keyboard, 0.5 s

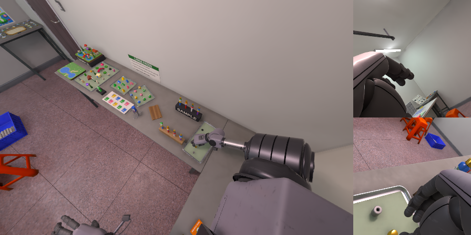R 161 912 274, 0 100 0, -100 -1 6, 22, tips 15 28 124, 22 65 125, 5 66 125, -11 40 66, -27 38 59. L -378 599 -125, -77 61 19, 58 79 -19, 96, tips 15 12 123, 26 -105 124, 5 -106 125, -16 -106 122, -40 -102 103. Base. Camera 983, 0 87 50, 100 0 0

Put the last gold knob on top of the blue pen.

R> d1 f34 s1
